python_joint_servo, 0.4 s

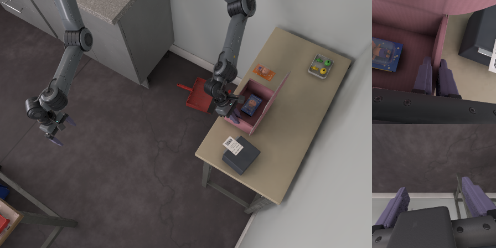R joints 23 -5 17 76 51 -91 50, 538 -337 851, 16 16 -98, -89 45 -7, 94. L joints 15 42 -33 89 -21 -75 -72, 526 427 850, 36 50 -79, 81 -58 0, 13. Torso joints 515. Base. Camera 1009 213 2040, -37 -1 -93, 6 100 -4
right.servo_j([0.395, -0.079, 0.298, 1.330, 0.896, -1.584, 0.875])
right.gripper.move(0.094)
left.servo_j([0.266, 0.734, -0.582, 1.551, -0.372, -1.304, -1.263])
left.gripper.move(0.013)
torso.move(0.515)
base.move(0.000, 0.000, 0.000)

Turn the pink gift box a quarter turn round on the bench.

left.servo_j([0.267, 0.736, -0.585, 1.551, -0.370, -1.304, -1.263])
left.gripper.move(0.038)
